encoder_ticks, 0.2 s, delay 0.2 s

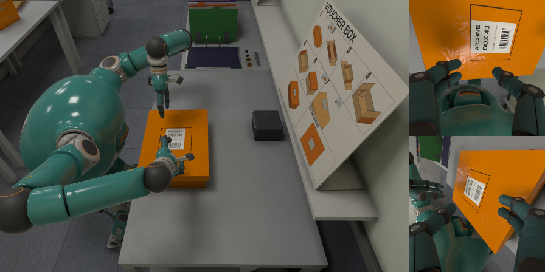R joints 68 126 -33 120 -6 60 -102, 400 -218 186, 5 83 -56, 34 -54 -77, 69, tips 0 -43 145, 12 43 147, -12 43 147. L joints 133 49 -50 118 -64 98 18, 341 -4 191, 0 -20 -98, 2 -98 20, 49, tips 0 34 145, 12 -33 146, -12 -33 147. Torso joints 304. Base. Camera 516 -806 871, -2 70 -72, 100 1 -1
2824,3478,1677,3408,1982,2736,888,69,0,-43,145,12,43,147,-12,43,147,3561,2602,1475,3387,1325,3167,2249,49,0,34,145,12,-33,146,-12,-33,147,304,0,0,2048

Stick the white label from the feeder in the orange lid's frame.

2823,3477,1678,3408,1981,2736,889,70,0,-44,145,12,43,146,-12,43,147,3543,2683,1545,3444,1381,3156,2251,49,0,34,146,12,-32,147,-12,-33,146,304,0,0,2048
